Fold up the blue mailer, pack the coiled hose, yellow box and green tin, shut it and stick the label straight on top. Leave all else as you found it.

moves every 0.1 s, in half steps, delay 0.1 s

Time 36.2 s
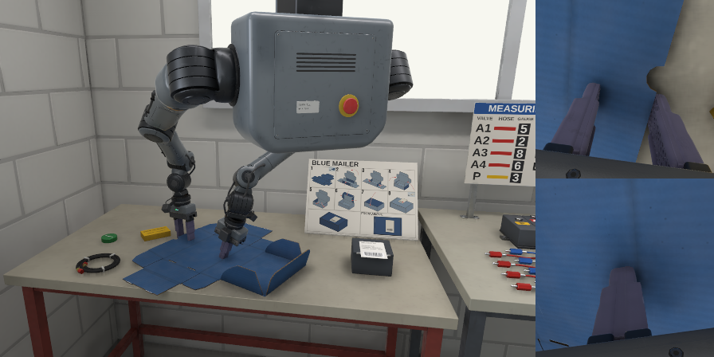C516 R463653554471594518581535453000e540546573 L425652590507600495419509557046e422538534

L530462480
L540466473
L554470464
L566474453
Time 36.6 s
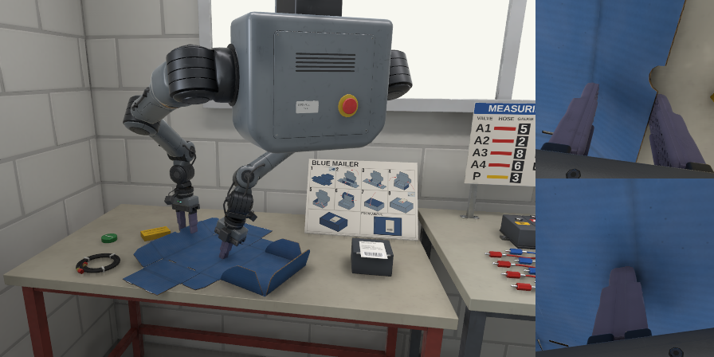C516 R463653554471594518581534453000e540546573 L429643588506600496418507557048e412532530

L576486446e478490487
L572498448
L563514455
L558528460
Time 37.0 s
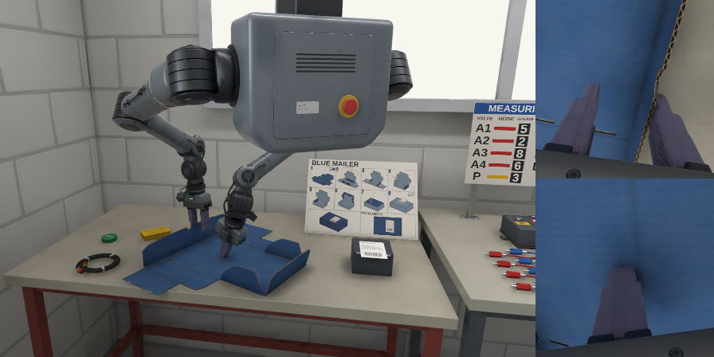C516 R463653554471594518581534453000e540546573 L442638579506600496418507557046e407530527

L543534470
L530534480
L521532485
L521538485
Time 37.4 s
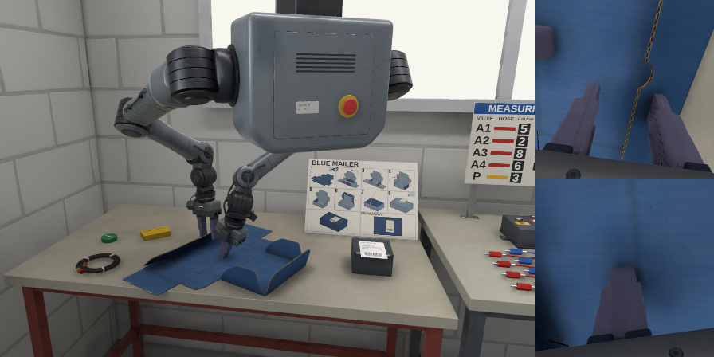C516 R463653554471594518581534453000e540546573 L450643573506600496418507557046e409534527

L520536486
hold
hold
hold
